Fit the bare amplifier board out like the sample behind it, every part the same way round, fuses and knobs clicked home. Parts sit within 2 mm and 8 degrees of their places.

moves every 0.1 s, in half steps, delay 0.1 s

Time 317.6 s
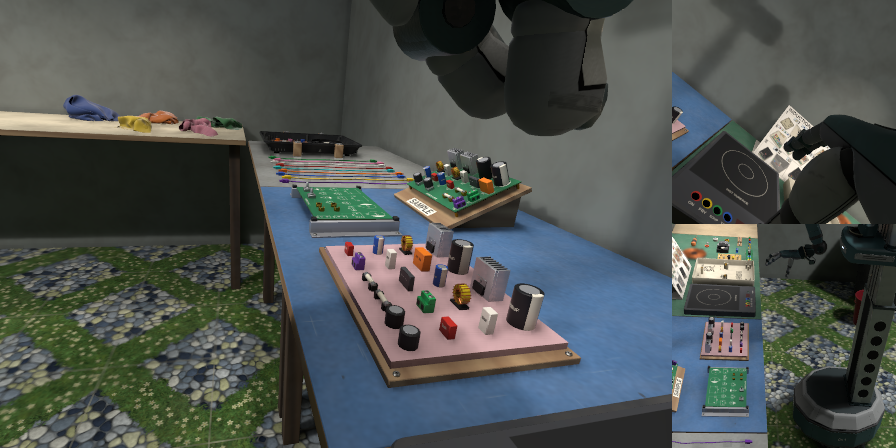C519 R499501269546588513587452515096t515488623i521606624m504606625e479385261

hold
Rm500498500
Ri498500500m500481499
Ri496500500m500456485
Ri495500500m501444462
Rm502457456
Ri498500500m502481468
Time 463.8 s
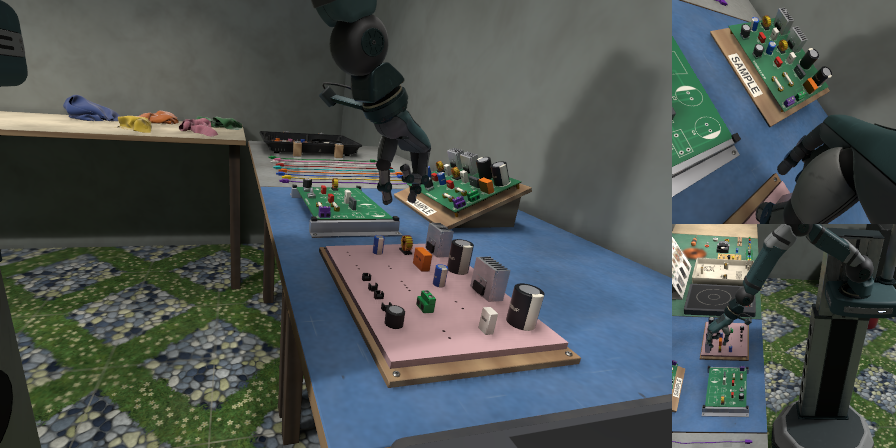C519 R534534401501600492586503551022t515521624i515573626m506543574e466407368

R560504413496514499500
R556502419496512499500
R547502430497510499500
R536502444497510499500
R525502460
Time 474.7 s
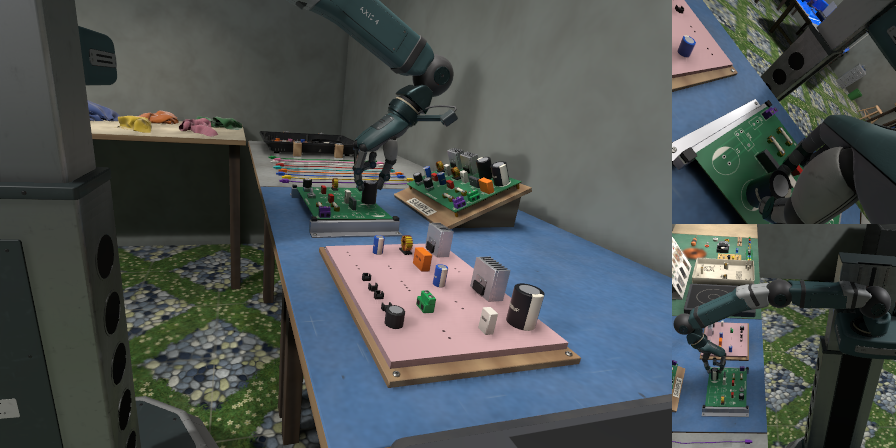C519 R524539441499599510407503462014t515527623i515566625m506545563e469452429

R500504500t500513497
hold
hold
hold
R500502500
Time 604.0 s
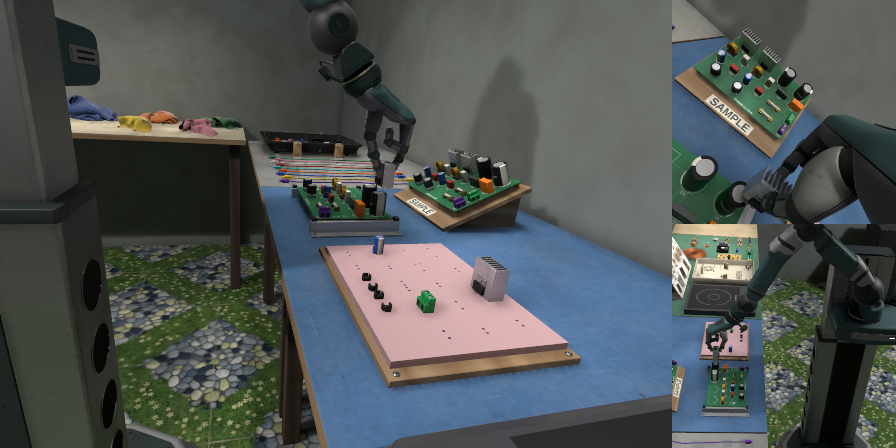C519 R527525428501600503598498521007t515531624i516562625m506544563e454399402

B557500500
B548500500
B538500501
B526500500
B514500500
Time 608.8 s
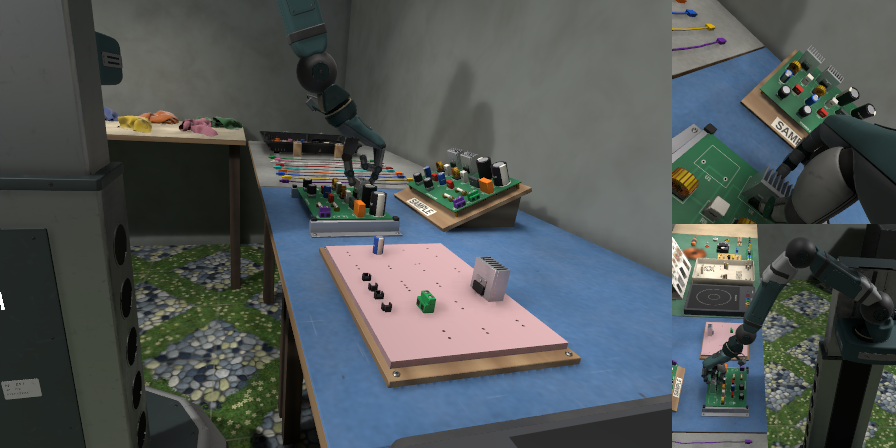C519 R521539455500600502598500522013t515527624i515567625m507543571e454408434

R511460503t500499500m500500502
R525470506502502499500m500500502
R537484511501502497500
R535496510501500497500
R525498506
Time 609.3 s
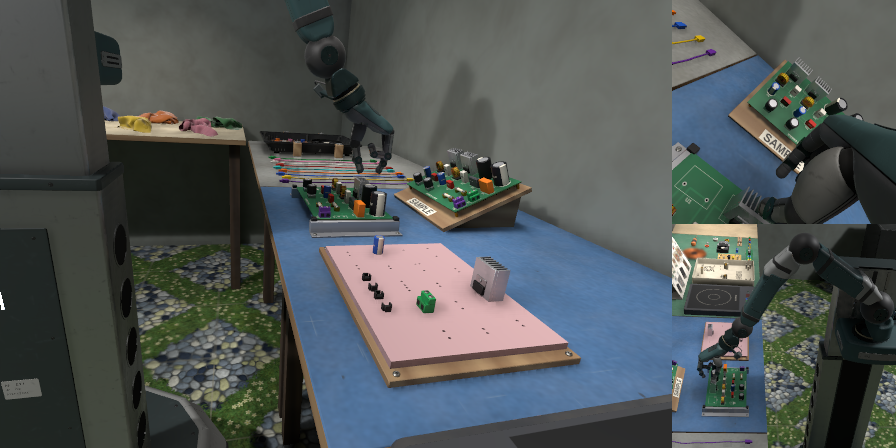C519 R525533456500600502598499521014t515526624i515567625m507543574e453406434

hold
hold
hold
B498500500
B491500500
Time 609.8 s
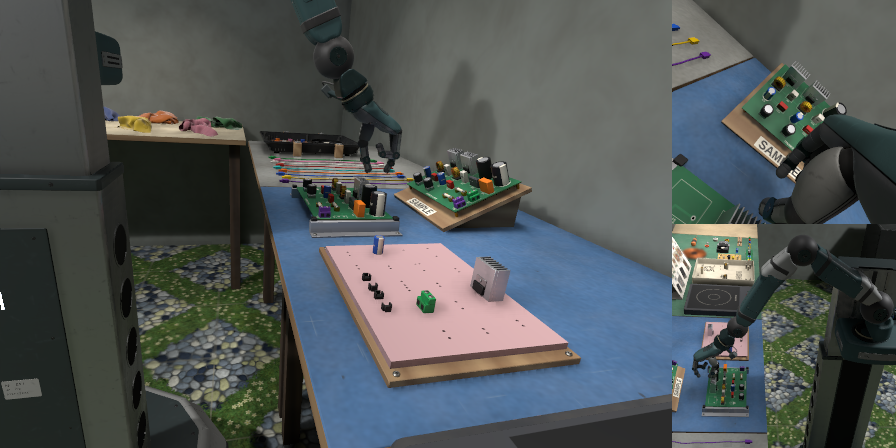C519 R529533457501600502598498521014t515526624i515567625m507543574e453407434

B481500500
B470500500
B461500500
B453500500
B447500500
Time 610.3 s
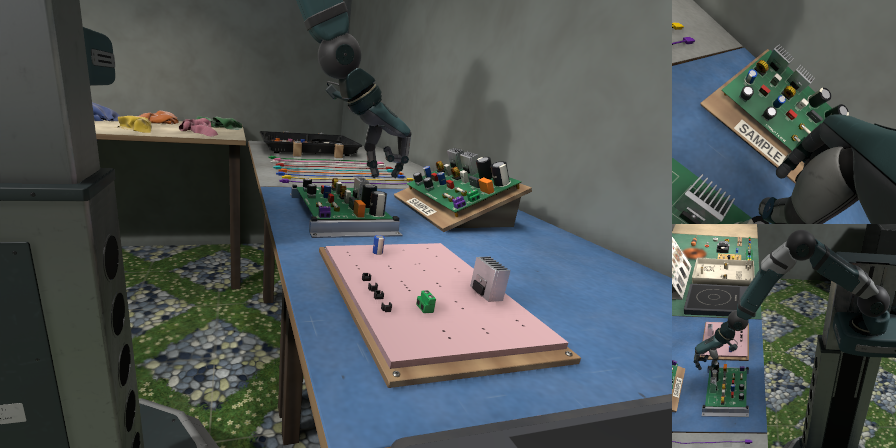C519 R532533444501600502598498522014t515526624i515567625m507543574e456407423

B440500500
B435500500
B431500500
B429500500
B430500500
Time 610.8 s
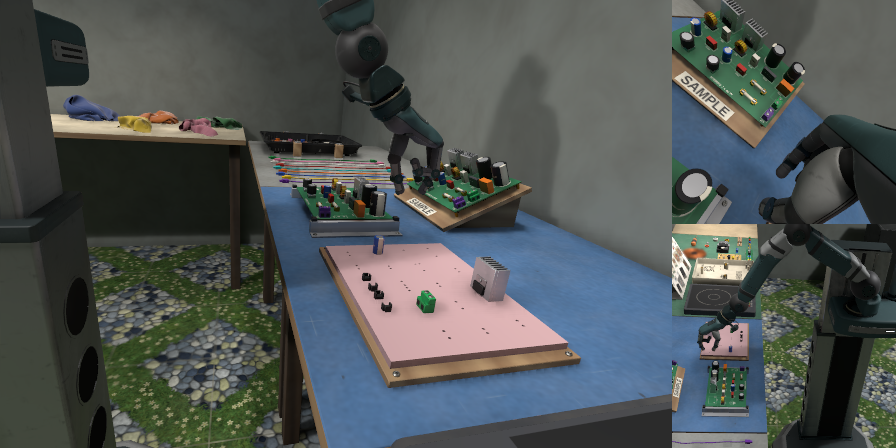C519 R540533411501600503598498522014t515526624i515567625m507543574e464407392

B431500500
B434500500
B438500500
B444500500
B450500500
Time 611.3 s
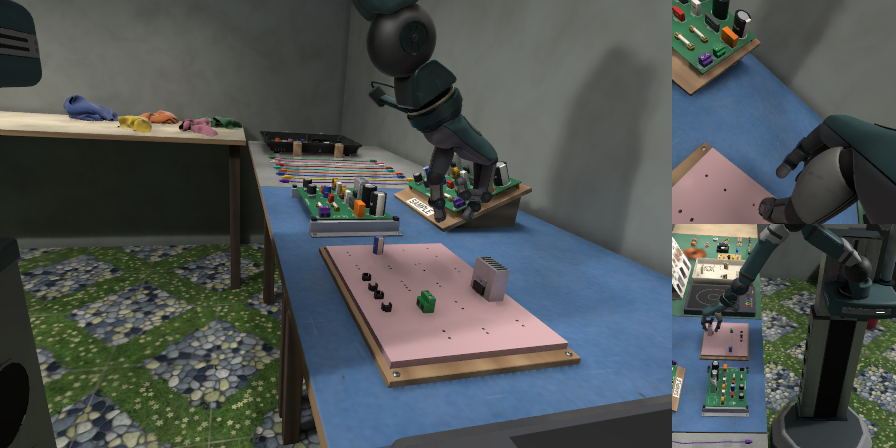C519 R549533375501600503598498521014t515526624i515567625m507543574e474407352

B458500500
B467500500
B477500500
B487500500
hold
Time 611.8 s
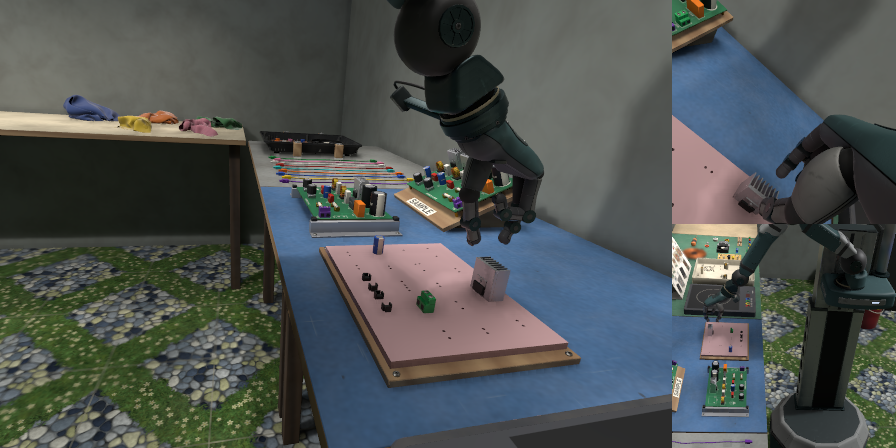C519 R553533360501600503598498522014t515526624i515567625m507543574e478407337

hold
hold
hold
hold
hold
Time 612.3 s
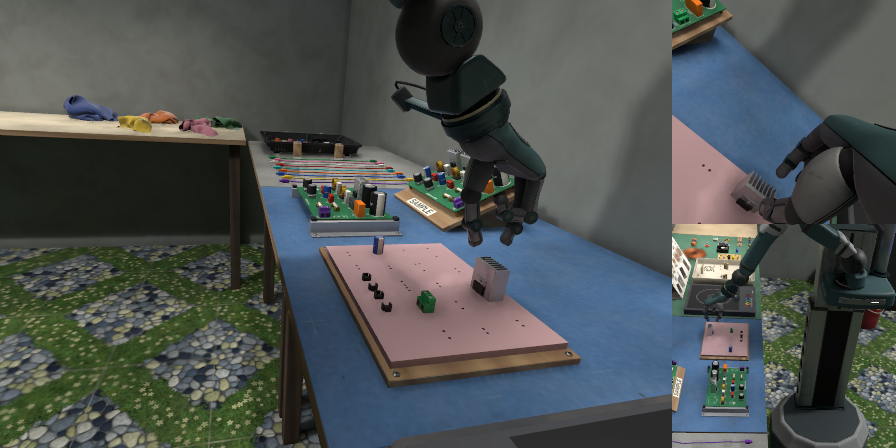C519 R553533359501600503598498521014t515526624i515567625m507543574e478407336

hold
R503504501
R507510502
R510520505
R513528506
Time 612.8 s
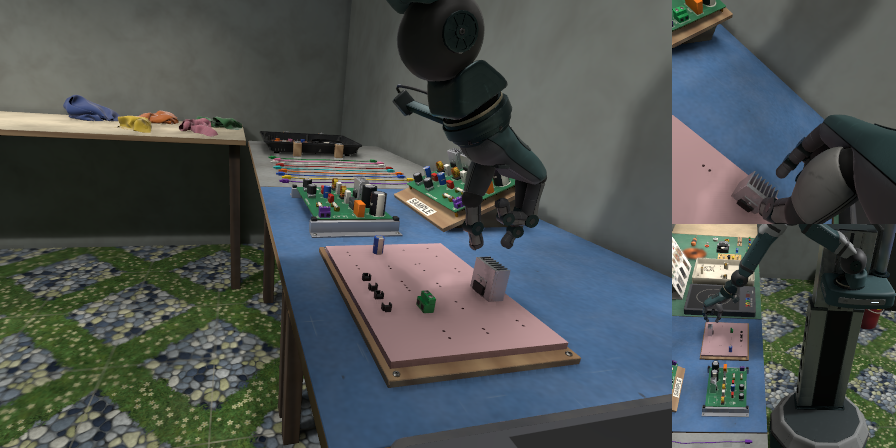C519 R554535360501600503598498522014t515526624i515567625m507543574e479409337

R509534503
R504534501
R500526500
R500516500
R500508500
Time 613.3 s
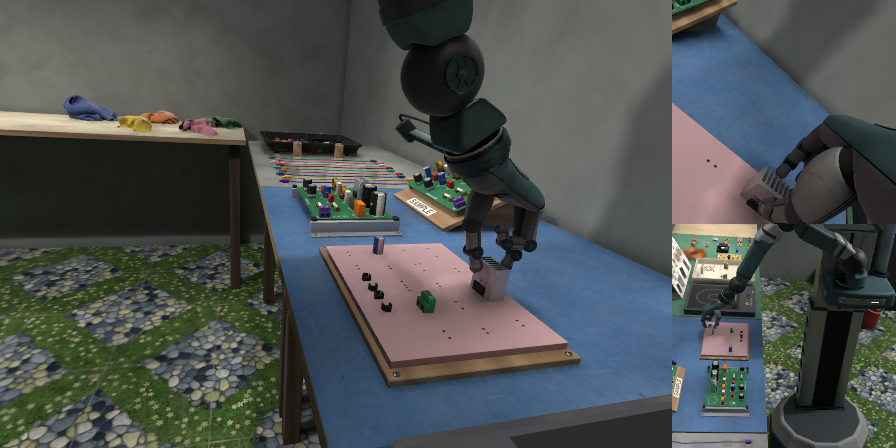C519 R555542360501600503598498522014t515526624i515567625m507543574e482415338

hold
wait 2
Rt501504500i500496500
hold
Rt500504500i500496500
Rt500504500i500495500
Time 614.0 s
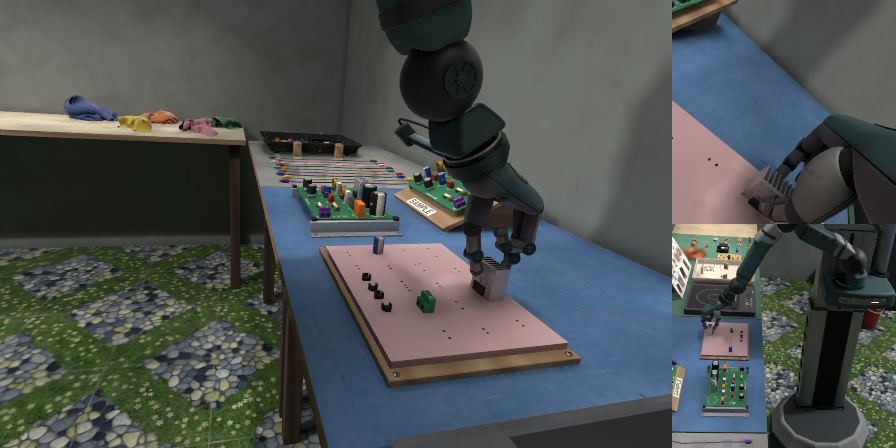C519 R556543360501600503598498522010t515529624i515565625m507543574e483416338

Ri499500500
Ri500497499
Rt500507498i501492498m500500498
Rt501510497i502488496m500500497
R500496500m500500497
R500488500t501512497i502488497m500500497
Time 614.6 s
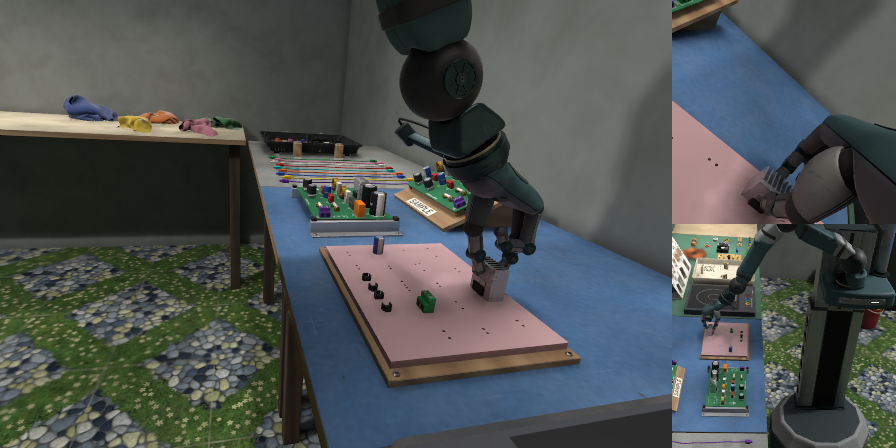C519 R555542360501600503598498522007t515531624i515562625m507543572e483415338

R500474500m500500497
R500458500m500500497
R498442501m500500497
R496428499
R484436495m500500497
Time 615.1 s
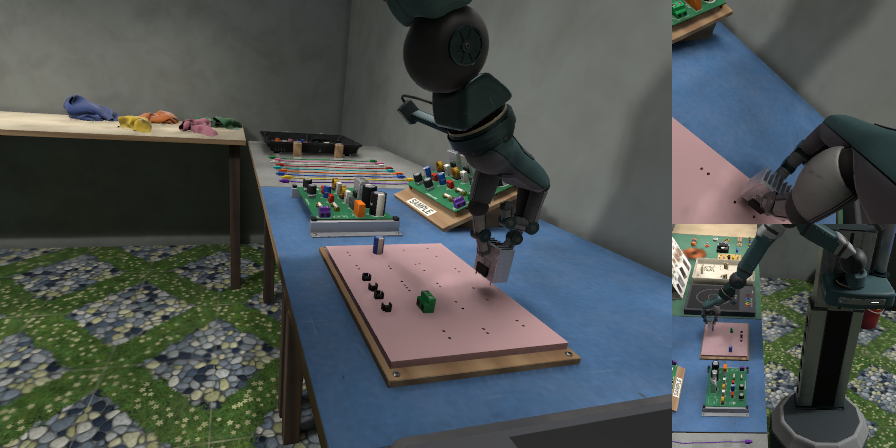C519 R555534360501600503598498522006t515531624i516562626m507544568e479410337

R465462490
R463484489m500500497
R470494491
R482500495
Rm500501499
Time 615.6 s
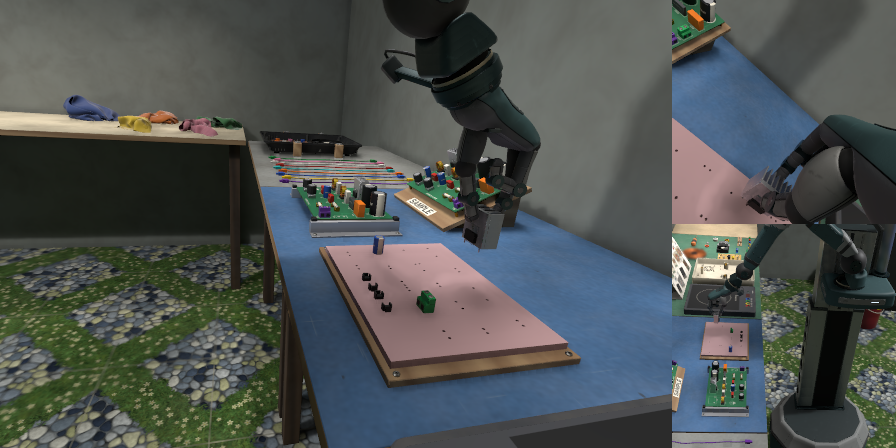C519 R548525358501600503598498522006t515531624i516562626m507544564e472400335

R500500500
hold
hold
B502500500
B508500500
B517500500
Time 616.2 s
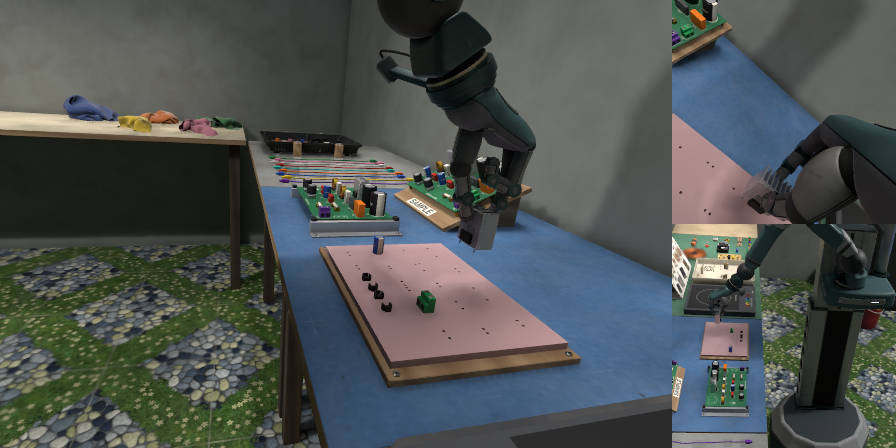C519 R548525358501600503598498522007t515531624i516562626m507545563e472400336

B527500500
B536500500
B544500500
B551500500
B557500500
